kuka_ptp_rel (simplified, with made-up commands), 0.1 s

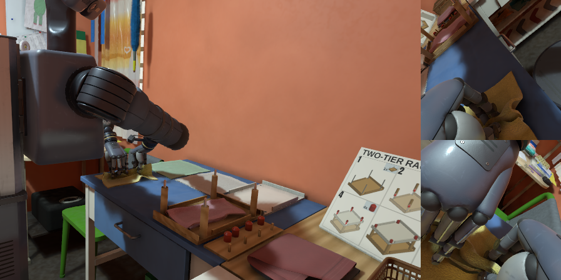R joints 65 -16 -87 54 81 -48 -26, 459 279 30, 0 3 -100, 1 100 3, 2, tips 15 31 123, 21 49 125, 4 46 125, -13 47 122, -27 49 109. L joints 61 81 -91 114 114 -49 -77, 348 289 30, -1 -2 -100, 1 100 -2, 2, tips 17 -43 121, 23 -60 127, 4 -60 125, -13 -53 122, -28 -87 110. Torso joints 673. Base. Camera -247 -877 432, 70 69 -18, 71 -70 7

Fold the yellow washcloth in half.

R: PTP_REL {A1 0.81, A2 0.29, A3 0.37, A4 1.13, A5 -0.10, A6 -0.72, A7 1.03}
R: GRIP(0.0)
L: PTP_REL {A1 0.65, A2 0.54, A3 0.68, A4 0.83, A5 0.04, A6 -0.93, A7 0.96}
L: GRIP(0.0)
